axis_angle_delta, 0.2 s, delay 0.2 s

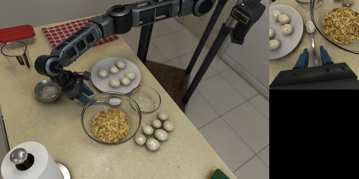R 839 -353 42, -18 50 -85, 94 35 1, 40. Camera 1264 -128 717, -62 -6 -78, -24 96 12

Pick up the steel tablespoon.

position: -0.1 0.3 -2.0; rotation: 0.10 -0.08 -0.99 0.3
